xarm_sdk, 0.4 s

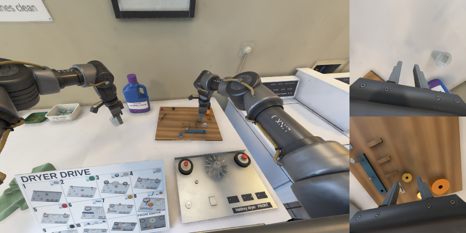R 690 -235 61, 1 0 -100, 97 -24 1, 46. L 630 268 130, 0 0 -100, 85 53 0, 31. Base. Camera 132 -7 613, 72 -6 -69, -9 -100 0
right.set_servo_cartesian([690.2, -234.6, 61.0, 179.7, 0.2, 75.9])
right.set_gripper_position(354)
left.set_servo_cartesian([630.4, 267.7, 130.4, 179.8, 0.1, 121.8])
left.set_gripper_position(238)
base.move(0.0, 0.0, 0.0)

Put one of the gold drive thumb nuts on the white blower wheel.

right.set_servo_cartesian([689.6, -231.9, 44.7, 179.7, 0.2, 75.9])
left.set_servo_cartesian([630.3, 267.1, 130.5, 179.7, 0.1, 121.7])
base.move(-0.1, 0.0, 0.0)
